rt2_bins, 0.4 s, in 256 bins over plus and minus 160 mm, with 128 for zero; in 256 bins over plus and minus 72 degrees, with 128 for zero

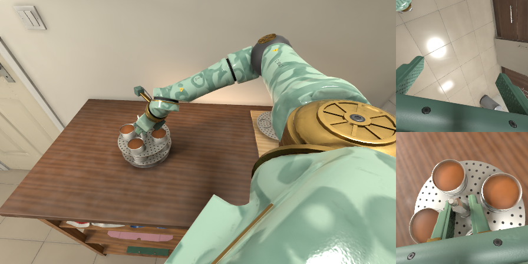R 543 -329 134, 60 14 -78, 22 -98 0, 21. L 350 208 328, -19 48 -86, 4 88 48, 110. Base. Head -53 46. Camera 88 -65 609, 42 -56 -72, -80 -60 0

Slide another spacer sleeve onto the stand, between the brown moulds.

0 126 128 129 128 128 128 171 128 128 128 128 128 128 0 128 128 128 128 128
